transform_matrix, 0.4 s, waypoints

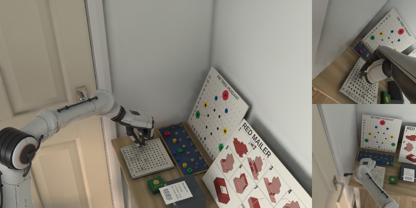R 655 -16 51, -1 -14 -99, 88 -47 6, 0, tips 21 53 177, 23 74 179, 9 64 92, -14 60 82, -31 59 74. Base. Camera -246 -789 1169, 63 48 -61, 60 -80 -2
matrix: 0.476 0.879 -0.008 0.655 0.870 -0.472 -0.141 -0.016 -0.127 0.060 -0.990 0.051; gripper: 0.000; thumb: 0.021 0.053 0.177; index: 0.023 0.074 0.179; middle: 0.009 0.064 0.092; ring: -0.014 0.060 0.082; little: -0.031 0.059 0.074
base: 0.000 0.000 0.000

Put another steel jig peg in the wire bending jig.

matrix: 0.474 0.880 -0.013 0.656 0.872 -0.472 -0.130 -0.020 -0.120 0.050 -0.991 0.048; thumb: 0.022 0.062 0.175; index: 0.024 0.067 0.177; middle: 0.009 0.063 0.092; ring: -0.014 0.060 0.081; little: -0.030 0.058 0.075
